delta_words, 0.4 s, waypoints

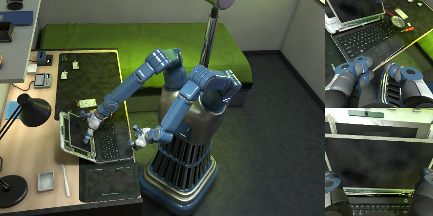R -291 1219 1157, -63 77 -14, -23 -2 97, 115, tips 0 -84 107, 15 83 109, -15 83 109. L -26 1207 1099, -57 68 46, 36 -30 89, 20, tips 0 22 116, 15 -20 117, -16 -21 118. Camera 1324, 6 67 74, 100 -9 0

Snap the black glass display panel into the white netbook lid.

R left 8 down 10 near 1 tipaway 0t500500499i500499501m500500500 L left 15 down 12 away 12 tipnear 11 cw 13 open 1t500500500i500500500m500500500
